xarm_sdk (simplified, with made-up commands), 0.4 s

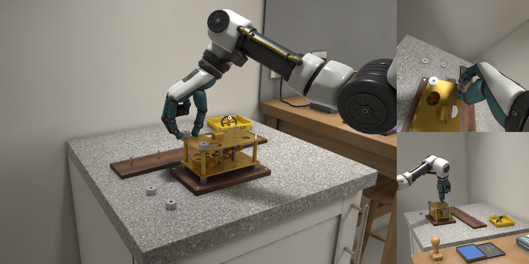R 575 -329 976, 0 -1 -100, 75 66 -1, 22, tips 15 29 125, 23 65 126, 7 65 126, -10 39 64, -21 39 59. Base. Camera 200 306 1227, 45 -83 -32, -88 -48 0
arm.set_servo_cartesian([574.9, -329.2, 975.8, -179.5, 0.5, 131.0])
arm.set_gripper_position(192)
arm.move_thumb(15.1, 28.7, 124.6)
arm.move_index(23.4, 65.5, 125.5)
arm.move_middle(6.5, 65.3, 125.5)
arm.move_ring(-10.0, 39.2, 64.3)
arm.move_little(-21.3, 39.0, 59.3)
base.move(0.0, 0.0, 0.0)

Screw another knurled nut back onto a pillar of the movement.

arm.set_servo_cartesian([576.4, -329.2, 976.6, -179.9, 0.2, 166.6])
arm.set_gripper_position(2)
arm.move_thumb(15.1, 34.7, 124.6)
arm.move_index(23.4, 59.6, 125.5)
arm.move_middle(6.5, 59.3, 125.5)
arm.move_ring(-9.9, 40.3, 66.5)
arm.move_little(-20.7, 39.0, 59.9)
base.move(0.2, 0.0, 0.0)
